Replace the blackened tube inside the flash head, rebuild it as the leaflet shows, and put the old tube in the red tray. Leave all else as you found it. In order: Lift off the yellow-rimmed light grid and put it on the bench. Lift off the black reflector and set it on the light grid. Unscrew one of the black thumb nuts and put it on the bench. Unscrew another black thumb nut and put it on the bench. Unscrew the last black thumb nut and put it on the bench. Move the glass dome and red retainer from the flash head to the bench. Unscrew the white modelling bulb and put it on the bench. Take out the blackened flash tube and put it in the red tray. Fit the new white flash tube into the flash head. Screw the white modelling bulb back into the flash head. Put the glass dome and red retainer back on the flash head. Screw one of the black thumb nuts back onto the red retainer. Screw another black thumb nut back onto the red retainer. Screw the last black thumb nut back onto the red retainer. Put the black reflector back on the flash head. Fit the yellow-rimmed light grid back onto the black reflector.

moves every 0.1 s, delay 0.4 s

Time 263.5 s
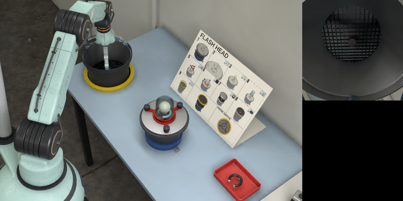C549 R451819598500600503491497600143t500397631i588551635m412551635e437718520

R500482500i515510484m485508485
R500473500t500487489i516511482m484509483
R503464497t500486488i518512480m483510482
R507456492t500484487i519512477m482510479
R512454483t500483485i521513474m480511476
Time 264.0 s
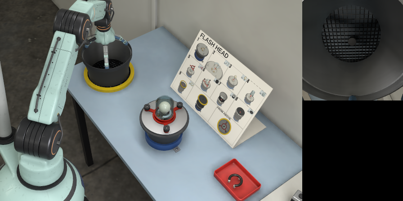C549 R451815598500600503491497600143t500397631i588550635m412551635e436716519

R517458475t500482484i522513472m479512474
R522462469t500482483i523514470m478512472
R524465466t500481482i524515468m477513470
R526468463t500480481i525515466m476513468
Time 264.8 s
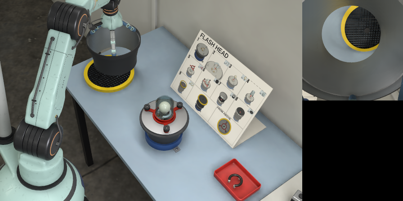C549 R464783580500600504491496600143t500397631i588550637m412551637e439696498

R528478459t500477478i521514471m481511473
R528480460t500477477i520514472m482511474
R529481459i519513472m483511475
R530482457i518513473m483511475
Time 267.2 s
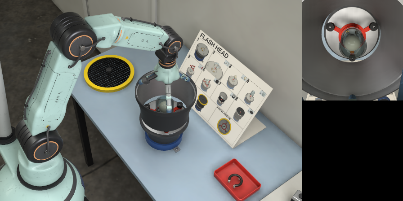C549 R514784509499600503492497600143t500397630i587550637m412551637e449683466

R498503501i515515474m485513475
R499504501i515515474m485513475
R500505500i515515474m485514475
R500505500i515515474m485514475
R500505500t500476476i515515475m485514475
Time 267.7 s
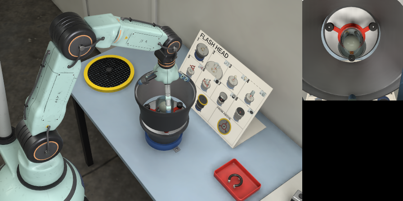C549 R514784509500600504492496600143t500396630i587550638m412550637e448683466

R500505500i515515475m485514475
R500505500i515515475m485514475
R500505500i515515475m485514475
R500505500i515515475m485514475
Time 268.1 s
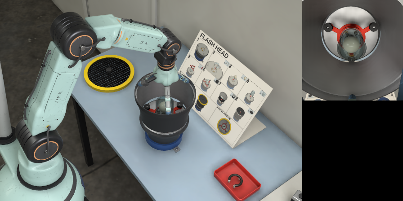C549 R514787509500600504492496600143t500396630i587550637m412550637e449683466

R500504500i515515475m485514475
R500504500i515515475m486514476
R500505500t500476476i515515475m486514476
R499505500i515515475m486514476
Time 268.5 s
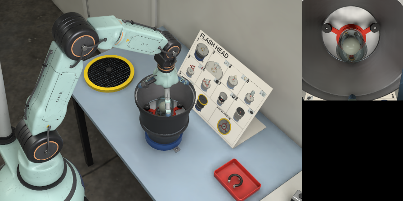C549 R514790509500600504492497600143t500396630i587550638m412550637e450684467

R499505499i514515475m486514476
R500506499i514516474m486514475
R500508500t500476475i514515474m486514475
R500510500i514516474m486514475
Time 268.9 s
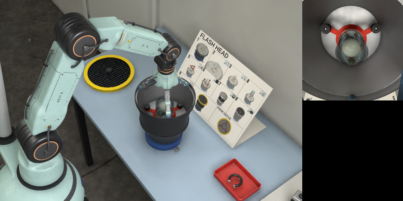C549 R514792509500600504492496600143t500396630i587550637m412550637e451684467

R500512500t500475475i514516474m486514475
R500514501i514515475m486514475
R500516501i514515475m486514475
R501501501i514515475m486514475
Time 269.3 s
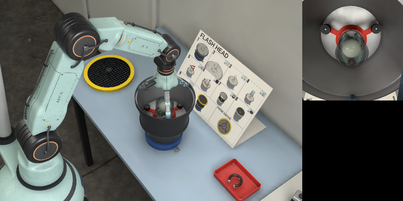C549 R514792509501600504492496600143t500397630i588550637m412551637e451685467

R500501501i514515475m486514475
Ri514515475m486514476
Rt500475475i514516475m486514475
Ri514516475m486514475
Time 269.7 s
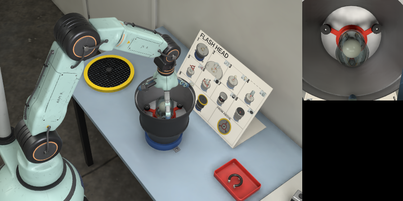C549 R514792509500600504492496600143t500397631i587550637m412551637e451685467

Ri514516475m486514476
R500501501i514516474m486514475
R500499501t500475474i514516474m486514475
R500498501i514516474m486514475
R500496501i514516474m486514475
R500495501i514516474m486514475
R500500501t500475474i514516474m486514475
Ri514516475m486514476
Rt500474475i514516475m486514476
Ri514515475m486514476
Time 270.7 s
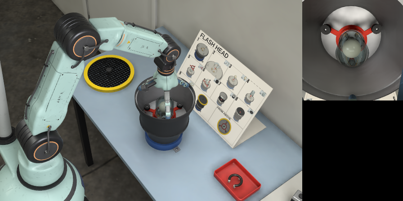C549 R514792509501600504492496600143t500397630i587550637m412551637e451684467

Ri514516475m486514476
Ri514516475m486515476
Rt500495496i508505491m493505492
Rt500499500i504503495m497503495
Rt500508507i496498501m504498502
Rt500517513i488494507m513494507
Rt500521515i484491509m516491509
hold
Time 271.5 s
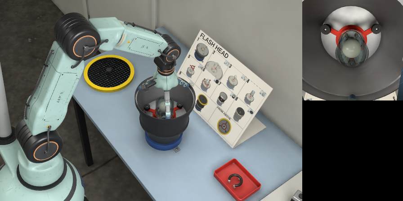C549 R514792509501600504492496600143t500396631i587550638m412550637e451685467

Rt500508504
hold
hold
R500489500t500507500i493496500m506496500
